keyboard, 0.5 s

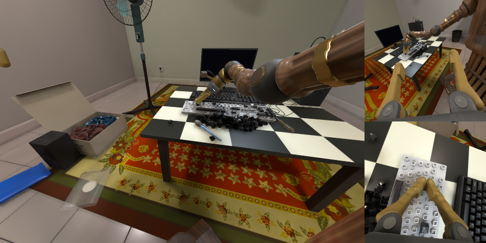R 82 245 601, -65 74 16, 20 -3 98, 0. L -297 9 183, 93 12 35, 37 -12 -92, 100. Camera 700, 0 53 85, 100 0 0

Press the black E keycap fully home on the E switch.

R> a7 r44 w27 i3 e11 j5 z15
